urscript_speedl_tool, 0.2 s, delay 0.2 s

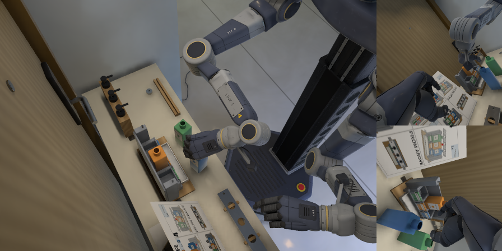R 8 870 424, -34 76 55, -85 0 -53, 24, tips 15 20 124, 15 74 125, 6 44 74, -10 41 66, -21 39 60. L 195 803 200, -56 82 11, 80 57 -15, 26, tips 15 -19 124, 15 -75 125, 6 -43 74, -10 -41 66, -21 -39 60. Base. Camera 1058, -1 87 50, 100 1 0

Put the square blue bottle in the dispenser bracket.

speedl(in_tool([0.024, -0.032, 0.014, 0.32, 0.00, 0.38]), a=5) # right
rq_move(191) # right
set_thumb([0.000, 0.000, 0.000]) # right
set_index([0.000, 0.000, 0.000]) # right
set_middle([0.000, 0.000, 0.000]) # right
set_ring([0.000, 0.000, 0.000]) # right
set_little([0.000, 0.000, 0.000]) # right
speedl(in_tool([0.000, 0.000, 0.000, 0.00, 0.00, 0.00]), a=5) # left
rq_move(186) # left
set_thumb([0.000, 0.000, 0.000]) # left
set_index([0.000, 0.000, 0.000]) # left
set_middle([0.000, 0.000, 0.000]) # left
set_ring([0.000, 0.000, 0.000]) # left
set_little([0.000, 0.000, 0.000]) # left
set_base([0.000, 0.000, 0.00])
